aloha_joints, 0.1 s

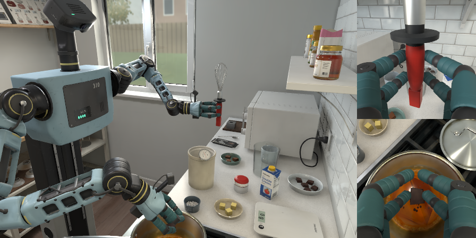R joints 20 41 -29 114 49 -67 88, 518 -139 168, 47 43 -77, 66 -75 -1, 4, tips 19 -10 130, 19 9 129, -19 16 131, -19 -16 131. L joints 52 106 -90 132 -50 -53 -135, 473 446 315, 98 20 0, 20 -98 0, 18, tips 19 16 130, 19 -19 130, -19 -18 131, -19 16 131. Torso joints 888. Base. Camera 751 -621 650, -39 86 -33, 91 41 -1
[0.905, 1.853, -1.579, 2.306, -0.871, -0.928, -2.363, 0.17, 0.019, 0.016, 0.130, 0.019, -0.019, 0.130, -0.019, -0.018, 0.131, -0.019, 0.016, 0.131, 0.351, 0.711, -0.509, 1.985, 0.864, -1.170, 1.531, 0.03, 0.019, -0.010, 0.130, 0.019, 0.009, 0.129, -0.019, 0.016, 0.131, -0.019, -0.016, 0.131, 0.888, 0.000, 0.000, 0.000]

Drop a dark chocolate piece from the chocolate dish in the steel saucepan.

[0.905, 1.853, -1.579, 2.307, -0.871, -0.929, -2.364, 0.03, 0.019, -0.012, 0.115, 0.019, 0.023, 0.100, -0.019, 0.025, 0.100, -0.019, -0.023, 0.106, 0.265, 0.670, -0.559, 1.869, 0.791, -1.011, 1.462, 0.03, 0.019, -0.011, 0.130, 0.019, 0.009, 0.129, -0.019, 0.009, 0.129, -0.019, -0.009, 0.129, 0.888, 0.000, 0.000, 0.000]
